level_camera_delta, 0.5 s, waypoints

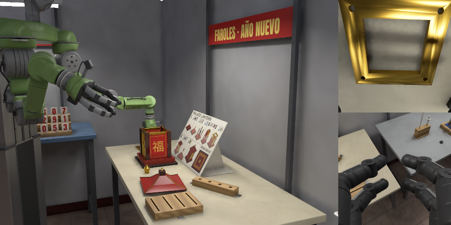R -172 141 946, 85 50 -14, -16 0 -99, 18, tips 18 -17 147, 18 17 146, -18 17 146, -18 -17 147. L -129 524 2003, 0 100 0, 42 0 -91, 126, tips 18 97 131, 18 -97 133, -18 -97 133, -18 97 133. Base. Camera 576, 0 17 99, 100 2 0

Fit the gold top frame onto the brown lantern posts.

R500500500500500500501t500500500i500500500m500499500r500500500 L499513499t500501498i500499499m500498497r500502497 B500500500
